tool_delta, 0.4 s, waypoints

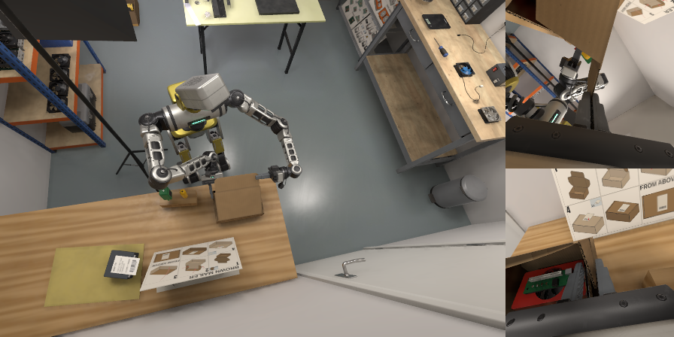R -43 1249 294, 17 45 -87, -98 1 -18, 20. L 172 1157 379, -98 0 -19, 12 -78 -61, 2. Base. Camera 1377, 12 93 34, 99 -13 0

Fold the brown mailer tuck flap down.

R510529450501498498505 L500500500500500500498 B500500500
